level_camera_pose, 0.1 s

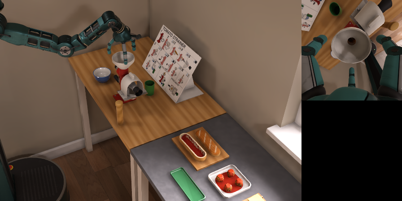R -145 1167 1822, 1 100 1, -73 1 -68, 136, tips 0 -76 152, 66 38 153, -66 38 153. Base. Camera 2335, 0 63 78, 100 0 0
R464792706501600501427501432136t500500500i500500500m500500500 B500500500

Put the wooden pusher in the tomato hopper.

R463790706500600501427501432136
